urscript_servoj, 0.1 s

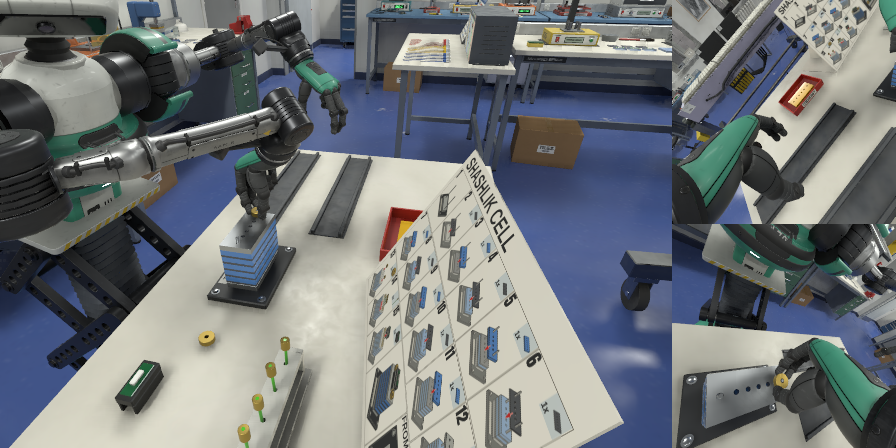R joints 103 20 -92 83 131 -89 -87, 417 21 119, 0 0 -100, -86 51 -1, 16, tips 15 32 124, 24 62 126, 5 64 125, -10 40 62, -21 40 56. L joints 107 98 -80 131 88 -70 23, 415 322 182, 0 -1 -100, -98 21 0, 77, tips 15 -1 124, 24 -93 125, 7 -93 126, -10 -40 66, -22 -39 59. Torso joints 229. Base. Camera 777 -516 496, -30 78 -54, 93 36 0
servoj([1.7964, 0.3574, -1.6000, 1.4422, 2.2880, -1.5485, -1.5232]) # right
rq_move(213) # right
set_thumb([0.015, 0.032, 0.124]) # right
set_index([0.024, 0.062, 0.126]) # right
set_middle([0.005, 0.064, 0.125]) # right
set_ring([-0.010, 0.040, 0.062]) # right
set_little([-0.021, 0.040, 0.056]) # right
servoj([1.8631, 1.7072, -1.3999, 2.2860, 1.5287, -1.2254, 0.4041]) # left
rq_move(51) # left
set_thumb([0.015, -0.001, 0.124]) # left
set_index([0.024, -0.093, 0.125]) # left
set_middle([0.007, -0.093, 0.126]) # left
set_ring([-0.010, -0.040, 0.066]) # left
set_little([-0.022, -0.039, 0.059]) # left
set_torso([0.229])
set_base([0.000, 0.000, 0.0000])

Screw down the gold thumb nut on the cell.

servoj([1.8300, 0.5213, -1.6374, 1.6473, 2.2434, -1.2415, -1.1296]) # right
rq_move(253) # right
set_thumb([0.017, 0.048, 0.119]) # right
set_index([0.022, 0.052, 0.122]) # right
set_middle([0.005, 0.055, 0.122]) # right
set_ring([-0.010, 0.040, 0.060]) # right
set_little([-0.021, 0.040, 0.055]) # right
servoj([1.8611, 1.7066, -1.4020, 2.2852, 1.5261, -1.2232, 0.4041]) # left
set_thumb([0.015, 0.000, 0.124]) # left
set_ring([-0.010, -0.041, 0.065]) # left
set_little([-0.021, -0.039, 0.059]) # left
set_base([0.000, 0.000, -0.0002])
